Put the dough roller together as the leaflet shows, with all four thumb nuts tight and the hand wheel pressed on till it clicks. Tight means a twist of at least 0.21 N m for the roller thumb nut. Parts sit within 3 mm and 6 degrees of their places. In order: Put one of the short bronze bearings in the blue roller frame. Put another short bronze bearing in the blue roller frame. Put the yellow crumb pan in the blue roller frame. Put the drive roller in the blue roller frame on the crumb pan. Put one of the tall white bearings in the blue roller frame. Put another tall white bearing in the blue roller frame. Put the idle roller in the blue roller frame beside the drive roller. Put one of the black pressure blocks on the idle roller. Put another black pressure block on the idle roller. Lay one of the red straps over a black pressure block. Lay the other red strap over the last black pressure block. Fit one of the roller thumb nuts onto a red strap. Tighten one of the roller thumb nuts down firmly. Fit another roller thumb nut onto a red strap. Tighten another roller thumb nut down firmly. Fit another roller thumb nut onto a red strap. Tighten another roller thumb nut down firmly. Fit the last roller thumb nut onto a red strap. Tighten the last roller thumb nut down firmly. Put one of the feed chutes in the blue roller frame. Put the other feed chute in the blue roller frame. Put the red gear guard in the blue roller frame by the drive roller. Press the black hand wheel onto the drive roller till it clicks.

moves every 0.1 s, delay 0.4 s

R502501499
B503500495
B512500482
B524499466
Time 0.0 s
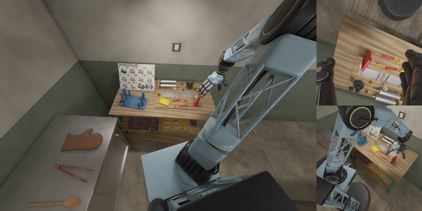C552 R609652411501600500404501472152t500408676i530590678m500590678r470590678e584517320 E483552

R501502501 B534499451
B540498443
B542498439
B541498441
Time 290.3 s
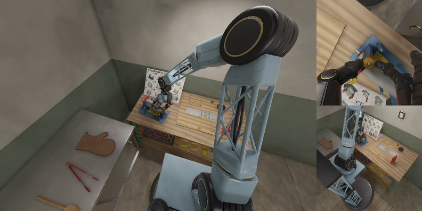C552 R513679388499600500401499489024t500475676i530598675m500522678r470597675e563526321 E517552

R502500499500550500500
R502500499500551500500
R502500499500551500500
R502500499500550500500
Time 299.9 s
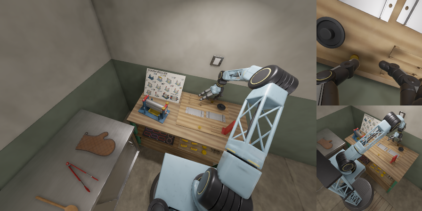C552 R642704436499600499400499494044t500465675i530624657m500533678r470624657e626575339 E517552

R501506500
hold
hold
hold
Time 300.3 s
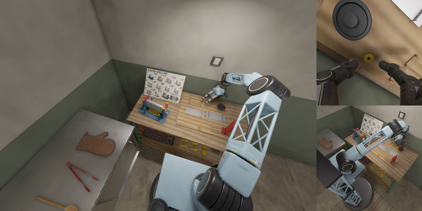C552 R653711440499600499404499473044t500465676i530624657m500533678r470624657e632588340 E517552

hold
hold
hold
hold
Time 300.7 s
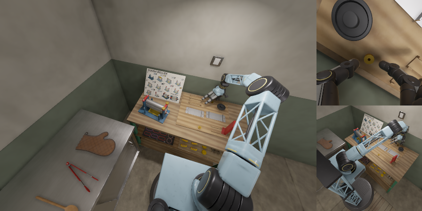C552 R653712440500600500404499474044t500465676i530624657m500533678r470624657e632588341 E517552

hold
R500503501
R500505501500500499500
R500506501
R500506501
R500507501
R501507501
R501507500
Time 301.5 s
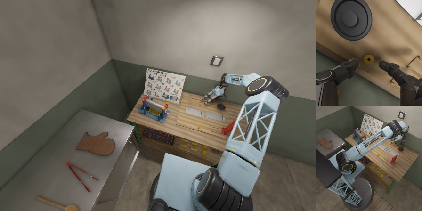C552 R652713440500600500404500474044t500465676i530624657m500533678r470624657e631589341 E517552

R501507500
R501507500
R501507500
R501507500
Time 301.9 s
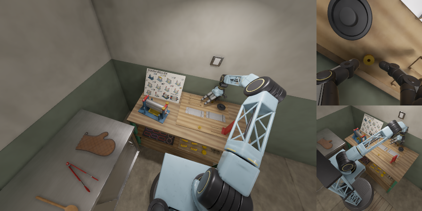C552 R652715441501600500404500474044t500465675i530624657m500533678r470624657e631590342 E517552

R501506500
R501506500
R501507500
R501506500
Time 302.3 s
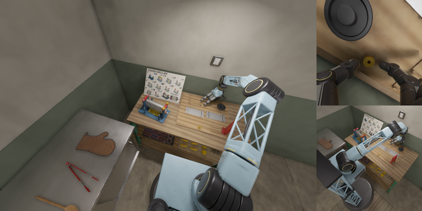C552 R652718441500600500404500474044t500465676i530624657m500533678r470624657e631592342 E517552

R501501500
Rt500504499i500498502m500494499r500498502
Rt500507499i500494505m500489498r500493506
Rt500509498i500493506m500487497r500493506
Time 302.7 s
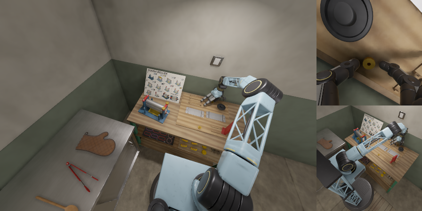C552 R652720441501600500404501474044t500466675i530624657m500533677r470624657e631593343 E517552

Ri500492506m500490498r500492506
Ri500492506r500492506
Rt500504500i500492506m500498500r500492506
Rt500506499i500492505m500495499r500492505
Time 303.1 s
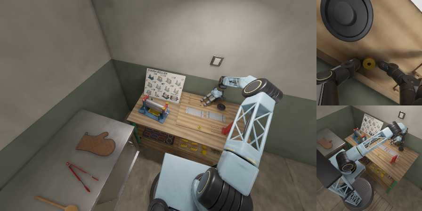C552 R652720441501600500404501474040t500467675i530623658m500530677r470623658e631593343 E517552

R500500500t500507499i500492505m500493498r500492505
R500494500500499500500t500507499i500492505m500491498r500492505
R498485499500498500500i500492505m500490498r500492505
R489474498500496500500i500492504r500492504
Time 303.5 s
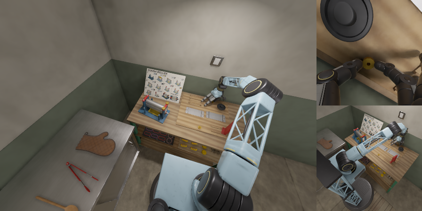C552 R652720441501600500404500474025t500473674i530613666m500521675r470612667e631593343 E517552

R476468498500492500500t500508498i500493503m500489497r500495502
R460468497500486500500i500495502m500489496r500497501
R448471495499482500500i500497502m500488496r500497501
R441474495499481500500
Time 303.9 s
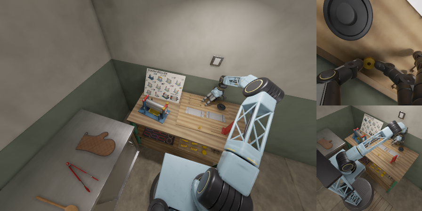C552 R652717441501600500404501472023t500475675i530603672m500521676r470602673e631591342 E517552

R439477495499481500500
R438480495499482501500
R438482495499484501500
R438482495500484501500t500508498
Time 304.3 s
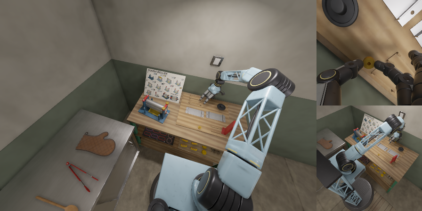C552 R636703439501600500411501455023t500475675i530596676m500521677r470596675e626576340 E517552

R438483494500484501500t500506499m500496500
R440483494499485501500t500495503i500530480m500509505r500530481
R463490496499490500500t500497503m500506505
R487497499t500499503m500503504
